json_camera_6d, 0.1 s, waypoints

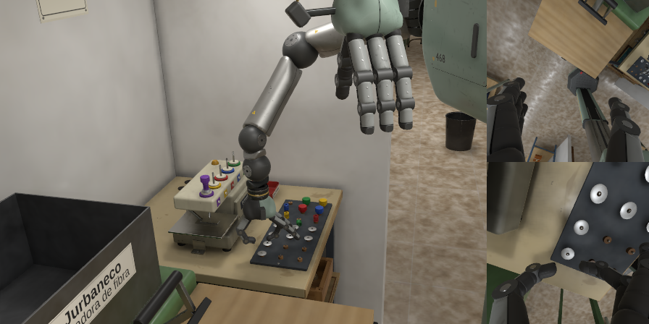R 51 229 1447, 7 92 38, 98 -13 14, 31, tips 0 -25 129, 23 102 129, 0 23 131, -23 102 129. L 151 -77 641, 7 92 37, -16 -36 92, 126, tips 0 76 145, 23 -74 147, 0 -74 147, -23 -74 147. Base. Camera 803, -7 -92 -37
{"right": {"position": [0.051, 0.229, 1.447], "rotation": [-0.177, -0.361, 0.916, 0.982, -0.128, 0.139], "gripper": 0.031, "thumb": [0.000, -0.025, 0.129], "index": [0.023, 0.102, 0.129], "middle": [0.000, 0.023, 0.131], "ring": [-0.023, 0.102, 0.129]}, "left": {"position": [0.151, -0.077, 0.641], "rotation": [-0.985, 0.123, -0.121, -0.158, -0.361, 0.919], "gripper": 0.126, "thumb": [0.000, 0.076, 0.145], "index": [0.023, -0.074, 0.147], "middle": [0.000, -0.074, 0.147], "ring": [-0.023, -0.074, 0.147]}, "base": [0.000, 0.000, 0.000]}

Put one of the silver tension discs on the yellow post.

{"right": {"position": [0.054, 0.255, 1.457], "rotation": [-0.177, -0.361, 0.916, 0.982, -0.128, 0.139], "gripper": 0.031, "thumb": [0.000, -0.025, 0.129], "index": [0.023, 0.101, 0.130], "middle": [0.000, 0.024, 0.131], "ring": [-0.023, 0.101, 0.130]}, "left": {"position": [0.151, -0.077, 0.642], "rotation": [-0.985, 0.123, -0.121, -0.158, -0.361, 0.919], "gripper": 0.126, "thumb": [0.000, 0.076, 0.145], "index": [0.023, -0.074, 0.147], "middle": [0.000, -0.074, 0.147], "ring": [-0.023, -0.074, 0.147]}, "base": [0.000, 0.000, 0.000]}
